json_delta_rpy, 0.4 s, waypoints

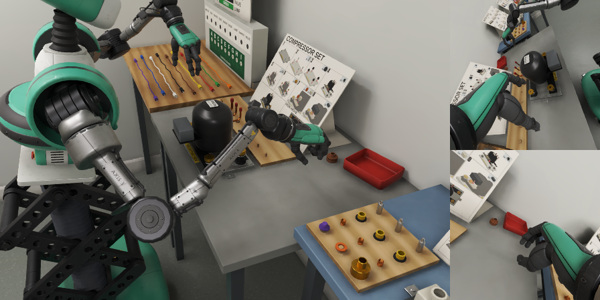R 619 -340 919, 31 -1 -95, 95 -2 31, 24, tips 15 27 124, 24 66 125, 6 66 125, -10 40 66, -22 39 60. L 415 141 1028, 0 1 -100, -35 94 0, 96, tips 15 9 124, 23 -101 126, 6 -103 126, -10 -40 66, -21 -39 60. Base. Camera 109 -1034 1485, 30 78 -55, 93 -36 -1

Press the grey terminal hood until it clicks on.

{"right": {"position": {"x": 0.7, "y": -0.4, "z": -0.5}, "thumb": {"thumb_x": 0.1, "thumb_y": -0.2, "thumb_z": 0.0}, "index": {"index_x": 0.0, "index_y": 0.2, "index_z": 0.0}, "middle": {"middle_x": 0.0, "middle_y": -0.1, "middle_z": -0.7}, "ring": {"ring_x": 0.0, "ring_y": 0.3, "ring_z": -0.1}, "little": {"little_x": 0.1, "little_y": 0.0, "little_z": 0.1}}, "left": {"position": {"x": 1.0, "y": 0.4, "z": -0.6}, "rotation": {"roll": 0.0, "pitch": 0.1, "yaw": 0.0}, "thumb": {"thumb_x": 0.7, "thumb_y": -0.5, "thumb_z": 0.7}, "index": {"index_x": 0.1, "index_y": -1.9, "index_z": -0.1}, "middle": {"middle_x": -0.1, "middle_y": 0.4, "middle_z": -0.1}, "ring": {"ring_x": 0.0, "ring_y": -0.1, "ring_z": 0.1}, "little": {"little_x": 0.2, "little_y": 0.0, "little_z": 0.0}}, "base": {"forward": 0.1, "left": 0.0, "turn_left": 0.0}}
